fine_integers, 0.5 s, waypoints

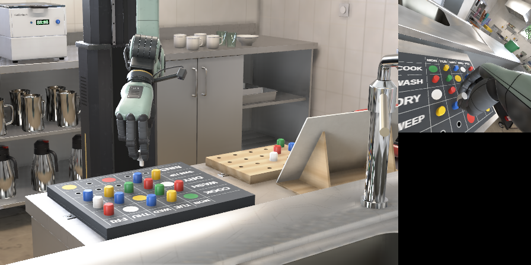R 513 -274 82, 0 1 -100, 71 -70 -1, 12, tips 20 39 148, 31 70 150, 8 70 149, -13 51 68. Camera 1855 -1032 511, -80 55 -24, 57 82 1
51302,-27361,8156,-28905,-12074,-40,1167,1953,3936,14781,3135,7009,15022,788,7017,14913,-1347,5139,6759

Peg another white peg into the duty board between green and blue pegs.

50201,-33012,4773,-29001,-12056,12,0,2233,5874,14113,2835,5710,14522,787,6135,14525,-1343,5073,6759
